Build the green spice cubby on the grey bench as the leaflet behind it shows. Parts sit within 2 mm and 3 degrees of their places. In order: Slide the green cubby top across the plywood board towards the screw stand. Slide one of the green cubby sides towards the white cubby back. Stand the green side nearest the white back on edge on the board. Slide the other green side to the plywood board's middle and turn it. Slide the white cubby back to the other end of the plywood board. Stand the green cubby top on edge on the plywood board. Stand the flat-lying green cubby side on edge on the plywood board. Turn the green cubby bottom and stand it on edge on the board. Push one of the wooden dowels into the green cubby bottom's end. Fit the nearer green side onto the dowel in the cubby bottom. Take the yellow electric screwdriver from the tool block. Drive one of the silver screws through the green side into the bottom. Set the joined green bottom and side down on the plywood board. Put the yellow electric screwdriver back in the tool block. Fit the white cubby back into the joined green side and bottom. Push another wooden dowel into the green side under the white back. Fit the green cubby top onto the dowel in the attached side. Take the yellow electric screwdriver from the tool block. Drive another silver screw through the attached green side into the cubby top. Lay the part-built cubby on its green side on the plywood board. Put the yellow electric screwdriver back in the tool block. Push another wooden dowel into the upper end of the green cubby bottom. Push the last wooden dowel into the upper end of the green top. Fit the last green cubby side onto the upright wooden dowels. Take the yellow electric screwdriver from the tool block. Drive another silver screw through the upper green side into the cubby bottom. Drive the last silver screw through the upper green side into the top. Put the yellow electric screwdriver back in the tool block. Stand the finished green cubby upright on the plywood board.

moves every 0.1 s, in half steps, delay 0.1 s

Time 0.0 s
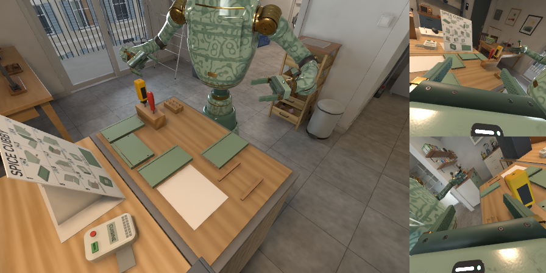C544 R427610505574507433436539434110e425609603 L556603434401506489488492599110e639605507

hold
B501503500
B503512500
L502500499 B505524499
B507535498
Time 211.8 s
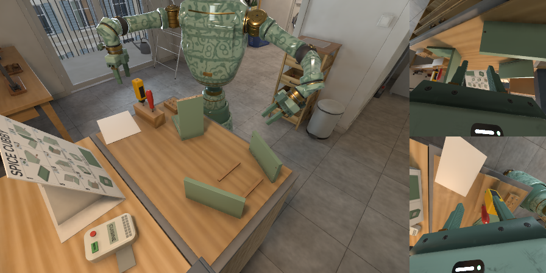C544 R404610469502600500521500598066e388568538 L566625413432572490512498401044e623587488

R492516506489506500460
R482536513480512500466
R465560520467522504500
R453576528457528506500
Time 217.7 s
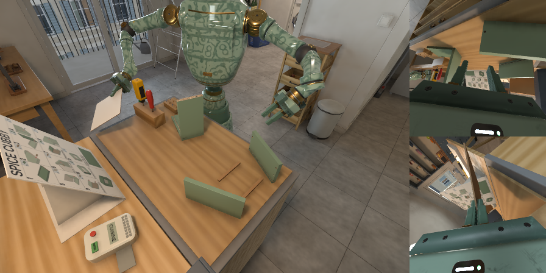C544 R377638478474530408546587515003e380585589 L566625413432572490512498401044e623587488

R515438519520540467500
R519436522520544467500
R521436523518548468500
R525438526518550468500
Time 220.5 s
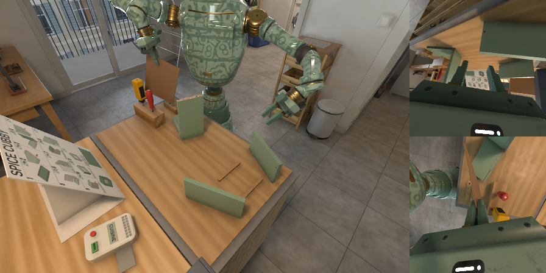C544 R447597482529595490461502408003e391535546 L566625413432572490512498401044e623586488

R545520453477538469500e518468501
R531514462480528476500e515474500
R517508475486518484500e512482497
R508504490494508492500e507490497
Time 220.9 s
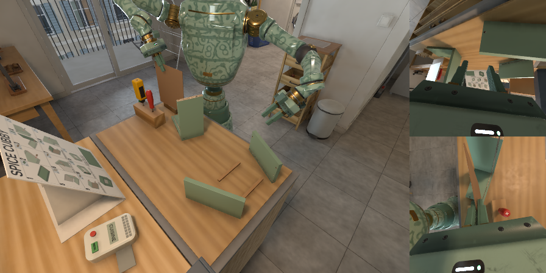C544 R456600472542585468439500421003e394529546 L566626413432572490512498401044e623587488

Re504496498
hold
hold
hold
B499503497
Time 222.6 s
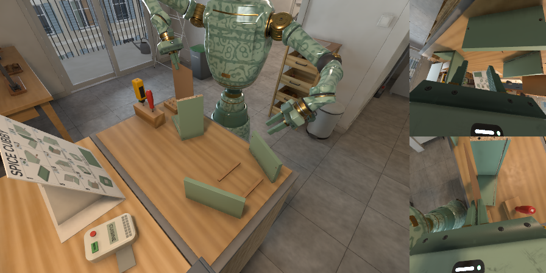C544 R472601479534584457421500438003e430527566 L566625397431572506489498401044e639586457

B492550457
B492547460
B493544463
B493539467
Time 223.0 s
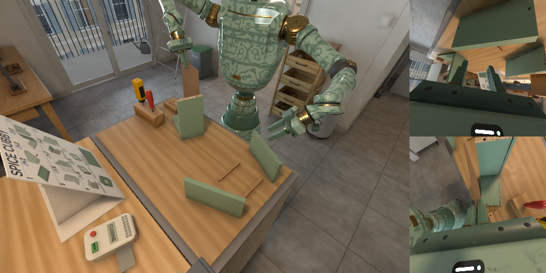C544 R482601482528584453414500449003e451527573 L564625389433572515477498403044e644586439

B494534471
B495528475
B496522481
B497516487
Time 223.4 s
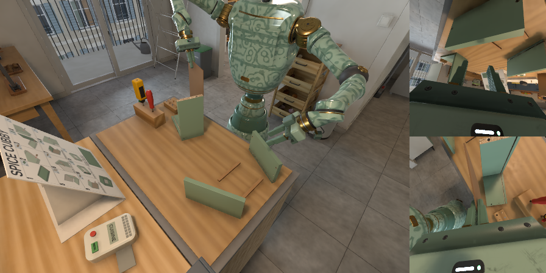C544 R489601483524584451410500456003e466527576 L563625383434572521468498405044e647586426

B498509493
hold
hold
hold
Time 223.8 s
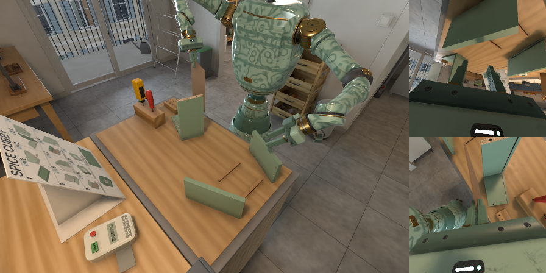C544 R491601483522584450409500459003e470527577 L562626381435572523466498406044e647586422

hold
hold
R490502493
R477506484
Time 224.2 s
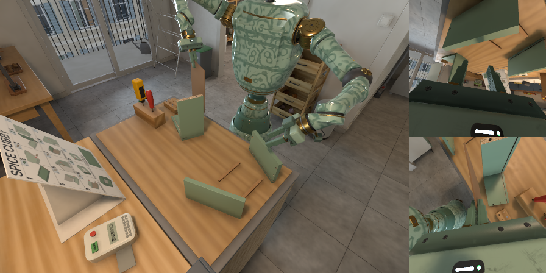C544 R491601483523584450409500459003e470527577 L562625381435572523466498406044e647586422

R459512468
R445518455500502500500
R435520448
R435520448499502498500
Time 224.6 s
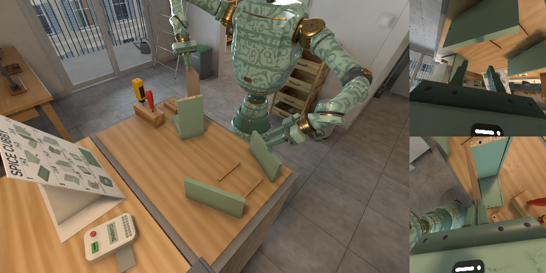C544 R483603477523584451409501459003e468532572 L562625382435572522466498406044e648586422

R443522451
R451524454498502501500
R459522457
R468520462498502501500
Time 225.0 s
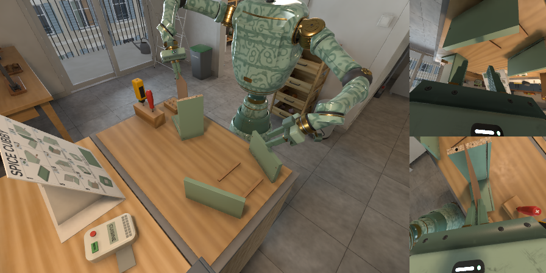C544 R471609467523584451408501460003e466541562 L562625382435572522466498406044e647586422

R477516473
R485510482
R492502493
hold
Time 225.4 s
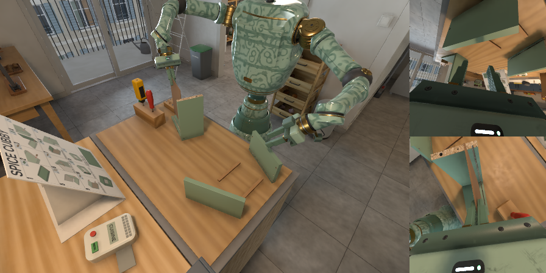C544 R465612460522584450408501461003e466546556 L562625381435572522466498406044e647586422

hold
hold
R498500501
R497504499
R497508499
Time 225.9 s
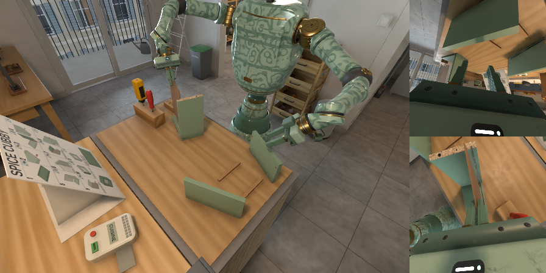C544 R464613460522584450408501461003e466547556 L562625382435572523466498406044e647586422

R496510500497502499500
R496512500
R496510500
R497508499
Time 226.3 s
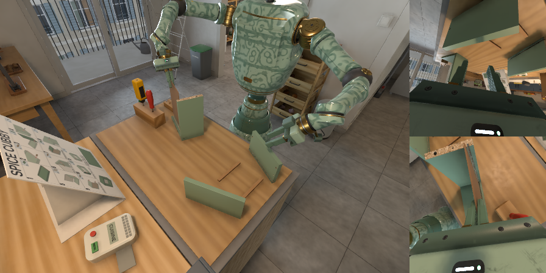C544 R464615460522583449408501461003e466549556 L562625382435572523466498406044e647586422

R500504500
R501502502
R501500502
hold
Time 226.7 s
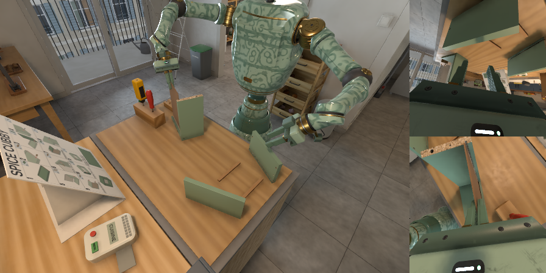C544 R463617459522583449408501462003e466550555 L562625381435572523466498406044e647586422

hold
hold
hold
hold
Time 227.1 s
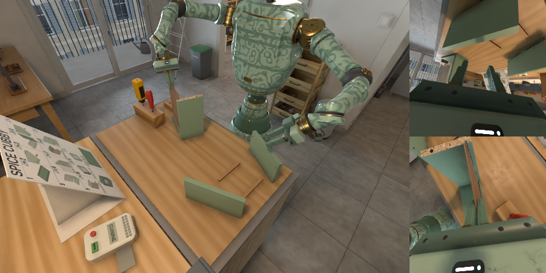C544 R463617459522583449408501462003e466550555 L562625382435572523466498406044e647586422

hold
R501500502
R500500500
hold
R498500501
R498498501
R497500499
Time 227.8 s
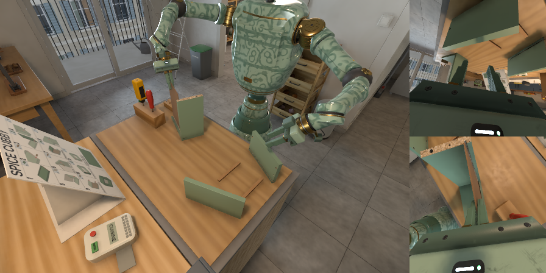C544 R463617459522583449408501462003e466550555 L562625381435572523466498406044e647586422

R497500497
R497498499
R496498500
R496498500
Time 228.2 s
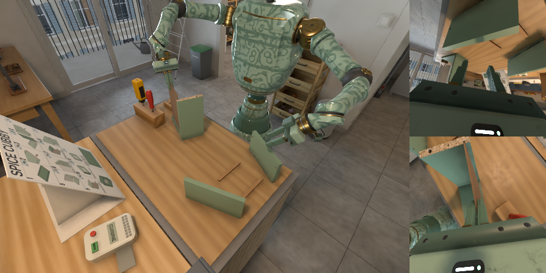C544 R462617459522583449408501461003e466550554 L562626381435572523466498406044e647586422

R496500500
R497500499
hold
hold
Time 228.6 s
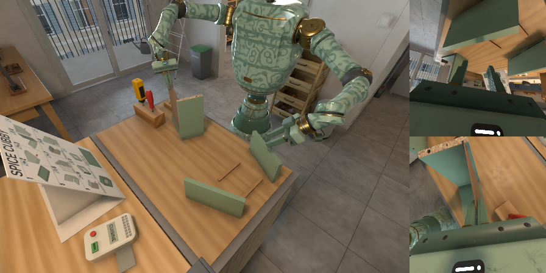C544 R462617459523583449408502461003e466551554 L562625382435572523466498406044e647586422

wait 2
R500498500
R502498499
R504500500
R505502502
R505502502
